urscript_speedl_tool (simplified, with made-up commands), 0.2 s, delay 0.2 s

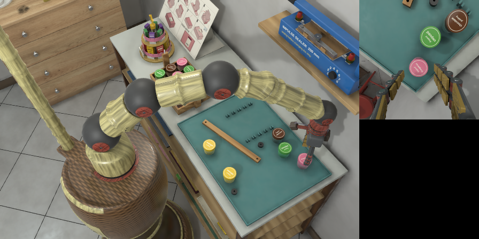R 406 1268 695, 2 100 1, 28 -1 96, 72. Base. Camera 2199, -7 82 57, 100 8 0

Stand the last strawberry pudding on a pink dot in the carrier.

speedl(in_tool([0.003, 0.000, 0.079, 0.00, 0.05, 0.00]), a=5)
rq_move(116)
set_base([0.000, 0.000, 0.00])
